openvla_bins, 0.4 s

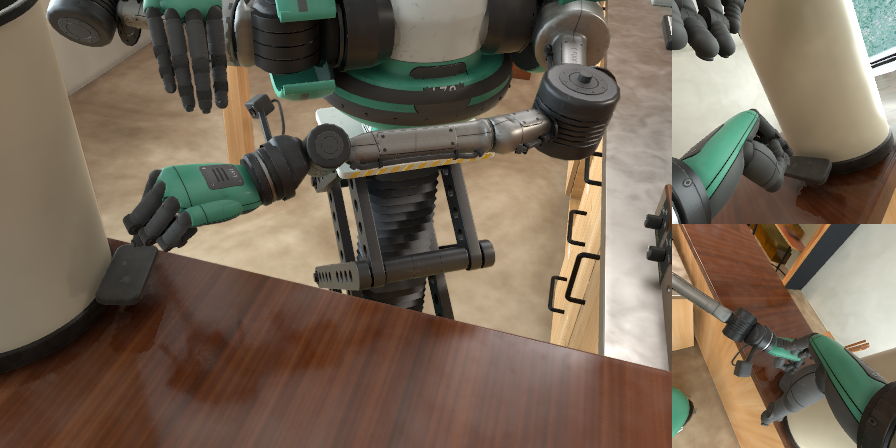R -140 -165 708, 0 79 61, 25 59 -77, 96, tips 15 -12 123, 21 106 124, 4 106 125, -13 107 122, -28 104 102. L -213 17 693, -68 66 31, 57 20 80, 0, tips 21 -44 81, 18 -44 123, 6 -44 75, -10 -40 66, -22 -39 60. Camera 523, 0 -80 -61

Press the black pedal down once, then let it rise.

128 128 128 128 128 128 255 128 128 128 128 128 128 128 128 128 128 128 128 128 128 128 174 112 101 128 128 128 0 128 128 128 128 126 128 128 128 128 128 128 128 128 128 128
